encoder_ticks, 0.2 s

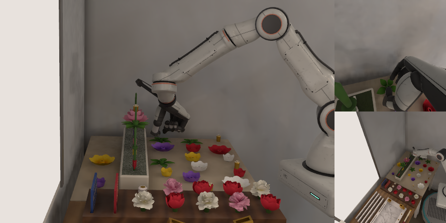R joints 34 33 95 -68 71 125, 485 -479 26, 18 -25 -95, -81 -59 0, 13, tips 24 42 155, 25 91 157, 9 62 105, -14 57 94, -31 55 85. Torso joints 430. Base. Camera 1030 1157 553, -32 -92 -24, -95 31 5
2435,2427,3132,1275,2856,3468,13,24,42,155,25,91,157,9,62,105,-14,57,94,-31,55,85,430,0,0,2048

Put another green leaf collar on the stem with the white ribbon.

2435,2437,3134,1273,2846,3482,13,24,42,155,25,91,157,8,62,105,-14,57,94,-30,55,84,430,0,0,2048
